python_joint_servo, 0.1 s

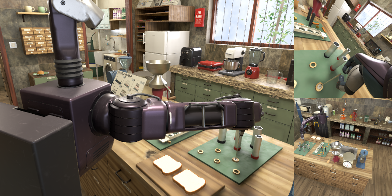R joints 86 53 -107 50 113 -31 -16, 638 -415 1060, 9 1 -100, 99 9 9, 6, tips 14 26 90, 15 53 91, 5 36 62, -8 34 55, -18 33 50. Torso joints 815. Base. Camera -317 -409 1537, 84 43 -33, 45 -89 -1
arm.servo_j([1.498, 0.919, -1.871, 0.878, 1.967, -0.548, -0.280])
arm.gripper.move(0.006)
arm.move_thumb(0.014, 0.026, 0.090)
arm.move_index(0.015, 0.053, 0.091)
arm.move_middle(0.005, 0.036, 0.062)
arm.move_ring(-0.008, 0.034, 0.055)
arm.move_little(-0.018, 0.033, 0.050)
torso.move(0.815)
base.move(0.000, 0.000, 0.000)

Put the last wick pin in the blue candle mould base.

arm.servo_j([1.423, 0.897, -1.834, 0.837, 1.989, -0.506, -0.327])
arm.move_index(0.015, 0.053, 0.092)
arm.move_middle(0.005, 0.037, 0.062)
arm.move_little(-0.018, 0.032, 0.049)
